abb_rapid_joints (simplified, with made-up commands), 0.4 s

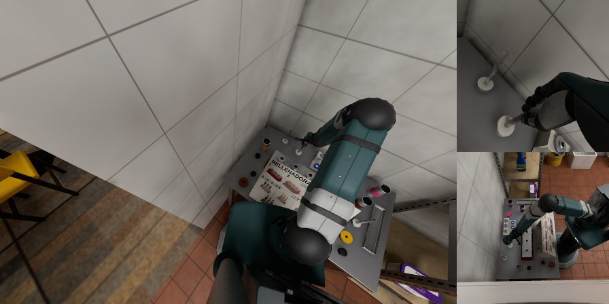R joints 16 54 102 -13 0, 628 -149 130, 0 0 -100, 96 -28 0, 2, tips 15 39 124, 24 55 125, 6 58 126. Torso joints 755. Base. Camera 5 189 931, 49 12 -86, 24 -97 0
MoveAbsJ [16.1,54.0,102.3,-13.4,0.1], v10, fine, tool0;
g_MoveTo 2.3;
Set_thumb [15.2,39.0,124.4];
Set_index [24.4,54.6,125.2];
Set_middle [6.5,58.1,125.8];
Set_torso [755.2];
Set_base [0.0,0.0,0.0];

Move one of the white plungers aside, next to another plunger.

MoveAbsJ [12.5,55.9,97.2,-10.2,-0.2], v150, fine, tool0;
g_MoveTo 0.0;
Set_thumb [16.1,48.8,121.4];
Set_index [23.2,50.3,123.6];
Set_middle [6.2,52.1,123.4];
Set_base [0.1,0.0,0.0];
